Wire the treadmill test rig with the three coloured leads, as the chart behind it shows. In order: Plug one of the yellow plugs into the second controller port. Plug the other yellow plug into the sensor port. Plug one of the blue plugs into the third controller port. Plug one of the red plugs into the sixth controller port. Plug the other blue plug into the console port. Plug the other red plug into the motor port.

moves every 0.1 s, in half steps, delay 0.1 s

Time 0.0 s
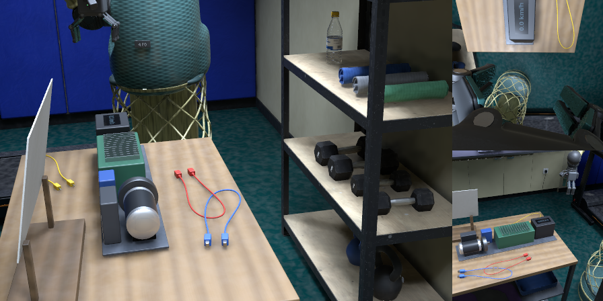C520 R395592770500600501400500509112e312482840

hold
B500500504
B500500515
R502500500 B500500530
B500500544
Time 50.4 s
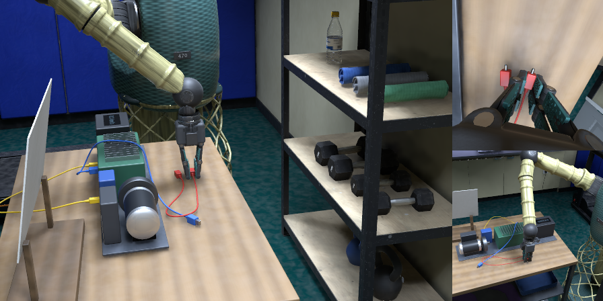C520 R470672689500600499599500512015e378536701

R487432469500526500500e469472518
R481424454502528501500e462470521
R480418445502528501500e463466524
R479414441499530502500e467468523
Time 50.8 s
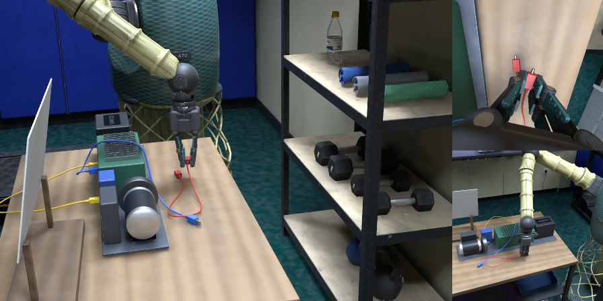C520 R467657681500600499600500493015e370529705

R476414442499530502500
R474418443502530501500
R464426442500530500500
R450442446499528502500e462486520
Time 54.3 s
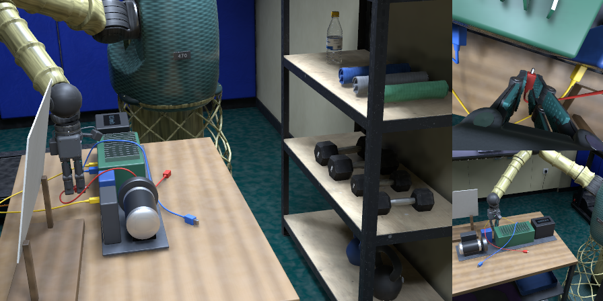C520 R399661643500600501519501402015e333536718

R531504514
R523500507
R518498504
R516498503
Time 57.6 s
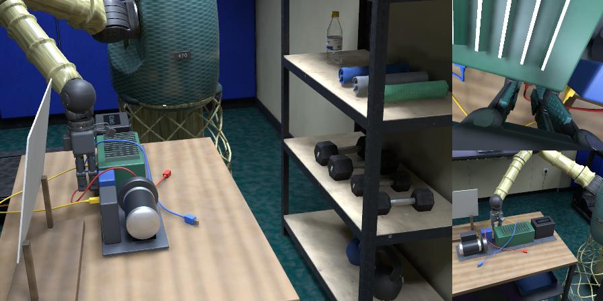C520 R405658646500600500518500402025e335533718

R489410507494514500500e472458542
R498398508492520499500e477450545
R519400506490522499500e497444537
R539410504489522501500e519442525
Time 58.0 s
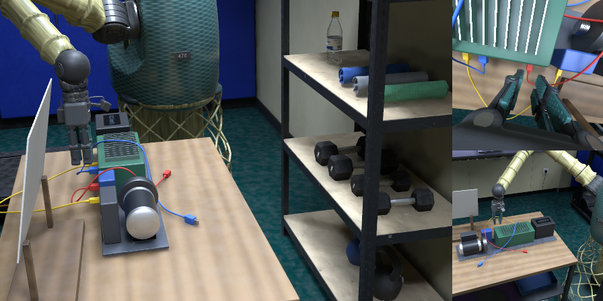C520 R405637647501600494504494400025e331522727

R568434498491524501500e551446504
R590458493491524501500e578452485
R604478489491524503500e596456474
R613486488489524503500e608462471
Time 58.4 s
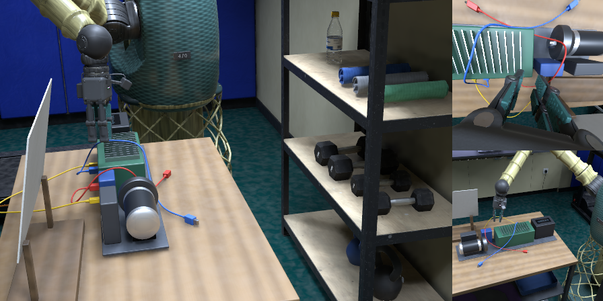C520 R422627646497599486487486402025e346511725

R612496483489522501500
R606504477489522501500
R599516464489524503500
R597528453489524503531e623510463
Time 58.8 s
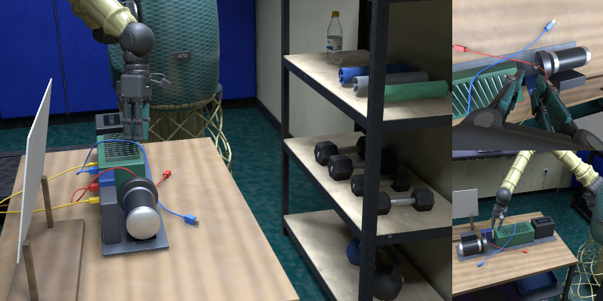C520 R445628640492598480470478407025e373507718

R596536449489522503500e621526461
R590540449489522503500e620532465
R583544449490522505500e621538469
R571552453490522505500e613546473
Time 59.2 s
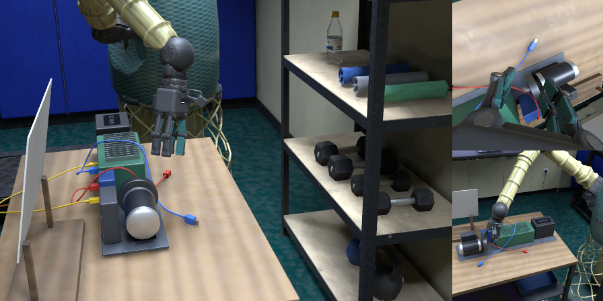C520 R465636629484596475455471416056e399514710

R553572460490522505500e600554475
R531588468490522505500e587560477
R514584475490520505500e567556481
R505570483492516504500
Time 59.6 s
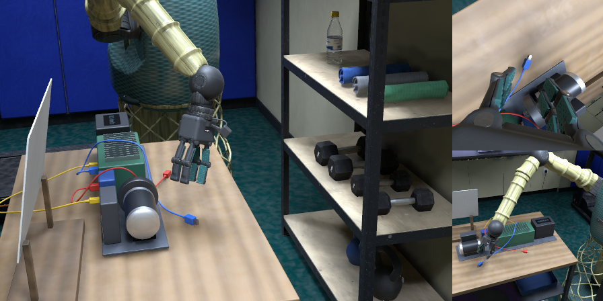C520 R473654622476593472443463426056e419527705

R501542490495510503500
R499520496
hold
hold
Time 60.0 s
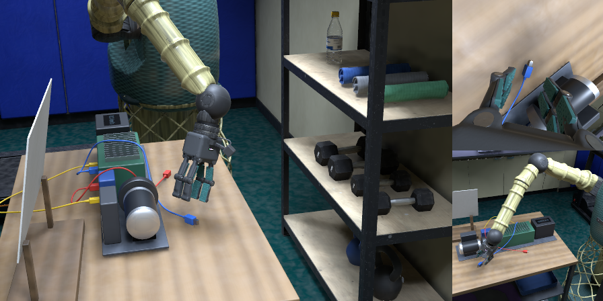C520 R474660621473592472440461430056e423531704

hold
hold
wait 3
R499504497504500495481
R495508496509500490500
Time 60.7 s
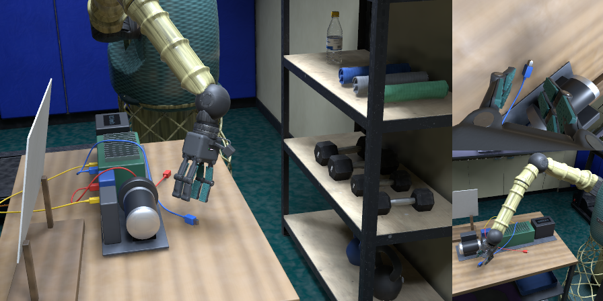C520 R474660620475593472440463429054e422532703

R488514492520502483500
R485520489526502479500
R486524485529502476500
R487526488529502476500
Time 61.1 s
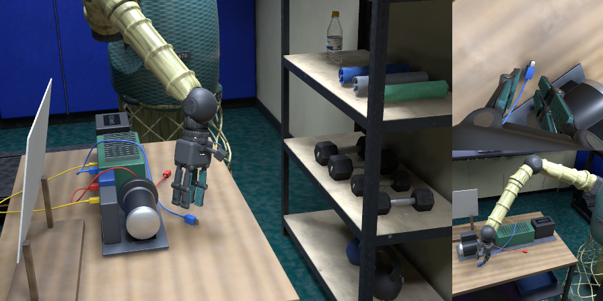C520 R471664618488599490435485425037e408541697

R490530491521502481500
R493536496512500487500e466554483
R498536499506500494500e485540489
R500528500
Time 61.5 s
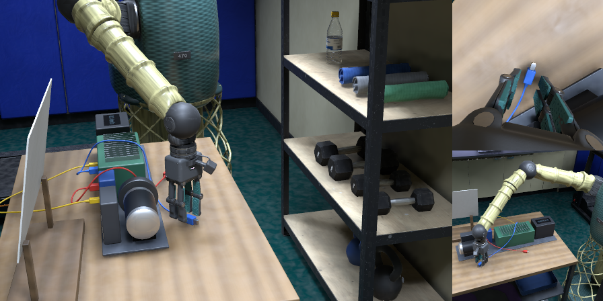C520 R469671617498600501434500425037e401553694

R502516501
hold
R500506500500500500480
hold
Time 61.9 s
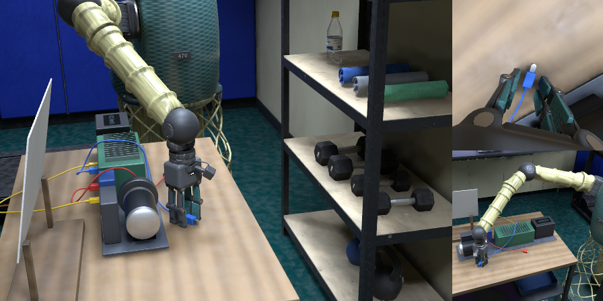C520 R470672617500600501434500425033e401554693

hold
hold
hold
hold
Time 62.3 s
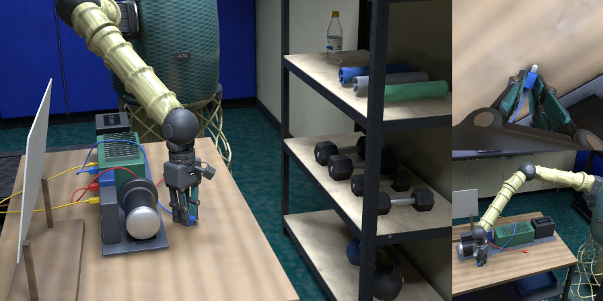C520 R470673617500600501434500425016e401554693

R500504500499500502511
hold
hold
hold
hold
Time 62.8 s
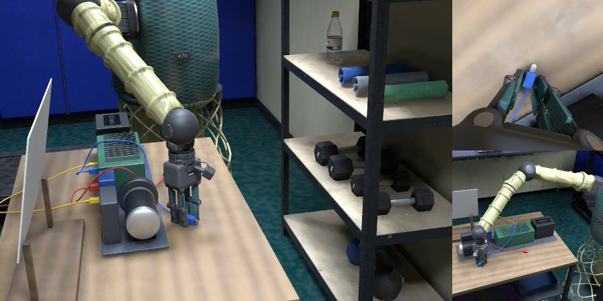C520 R469673617499600500434500425027e401554693

hold
R501500503
R501492503
R501476503499500504500
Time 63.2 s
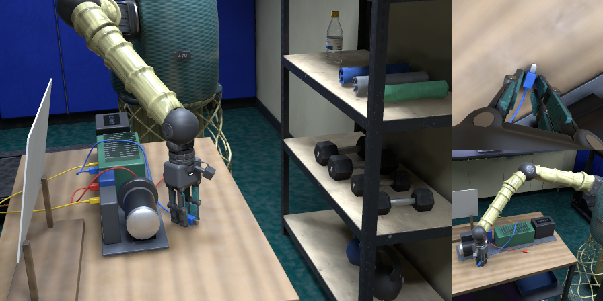C520 R470672617499600501434500425027e401553694

R503460503494500506500
R508460507486500512500
R512466510479500519528
R513474512474500523500e559440525
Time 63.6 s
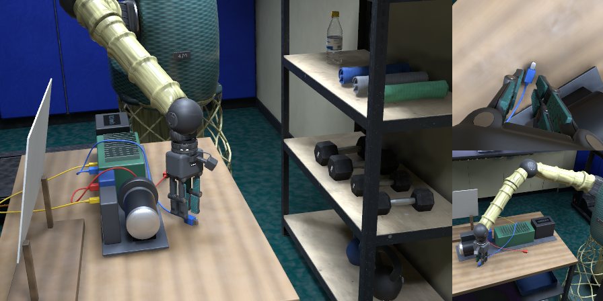C520 R470665618492599493434490425028e407543697

R513476512473500525500e568442530
R512480510476500522500
R510484507480500517500
R506492506488500511500
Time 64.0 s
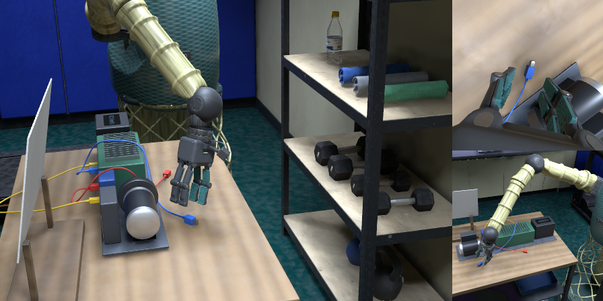C520 R473661620477594475438466430055e421532703

R501496503494500506500
hold
hold
R502498501
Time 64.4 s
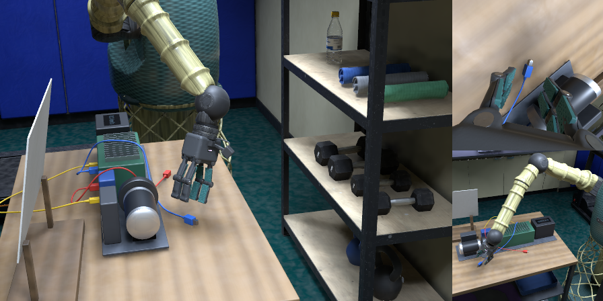C520 R473660620473592471439461431056e423531704

hold
hold
hold
hold
R496516499500502500469
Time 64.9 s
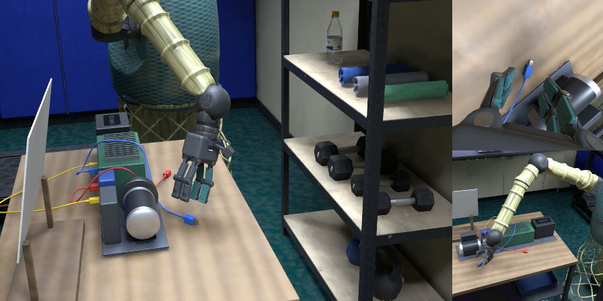C520 R473660620473592471439461431055e423531704

R492530498
R492538498500502500500
R494534498500502500500
R498526499
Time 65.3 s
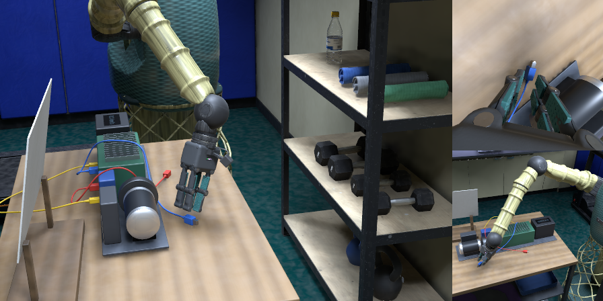C520 R471667620472592472438461432024e425536702

R502518501
R502512501
hold
hold
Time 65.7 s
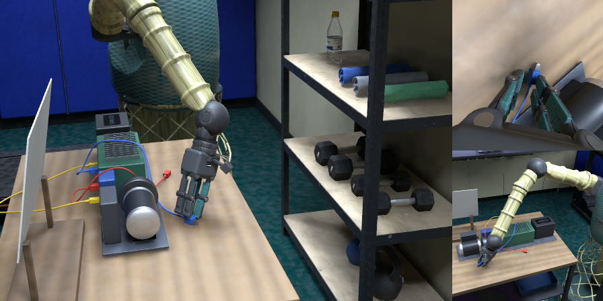C520 R472670620472592472438461432025e426537702

R495504496
R492504491
R491506489
R492506491
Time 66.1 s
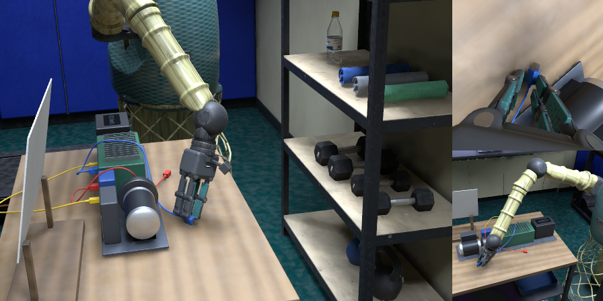C520 R470670618472592472438460432025e425538701

R494506494
R494504494e489508494
R495504496e489508494
R497502497
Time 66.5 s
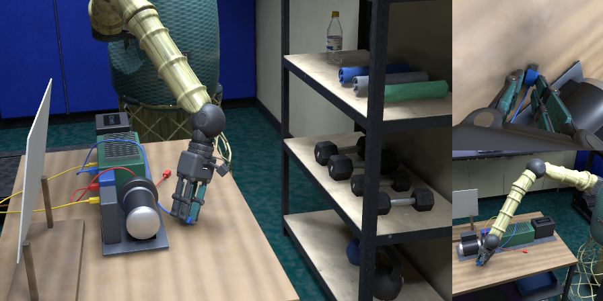C520 R469671617472592472438461432025e424539701

hold
hold
hold
R500500500500500500493
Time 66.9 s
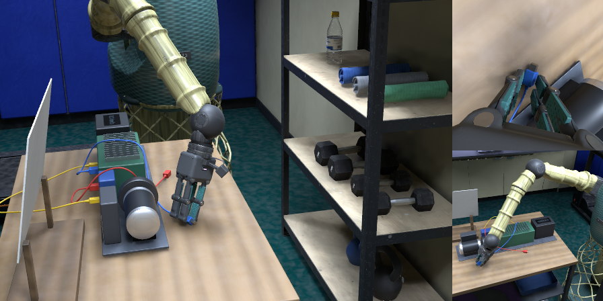C520 R469671617472592472438461432024e423539700

hold
hold
R500500500500500500492
hold
